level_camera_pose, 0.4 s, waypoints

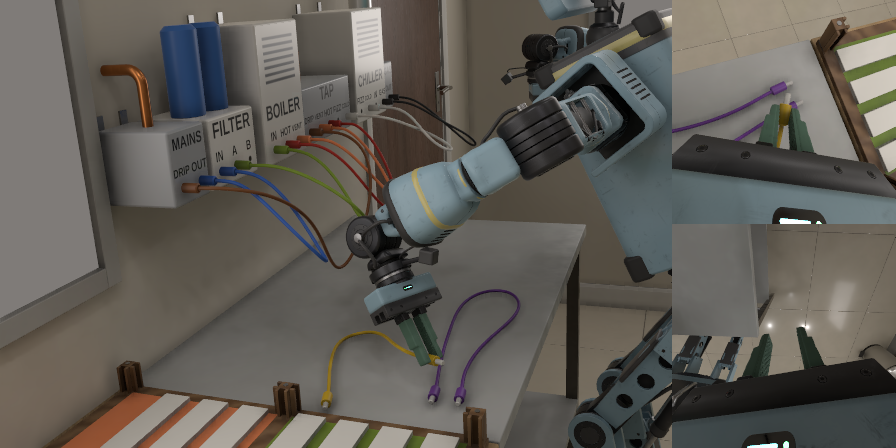R 510 383 2090, 0 100 -1, 14 1 99, 35. L 104 551 1138, 34 81 -48, -81 -1 -58, 15. Base. Camera 613, -2 28 96, 100 7 0
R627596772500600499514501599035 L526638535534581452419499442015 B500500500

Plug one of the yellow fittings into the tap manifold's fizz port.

L532618548513585449403500475000
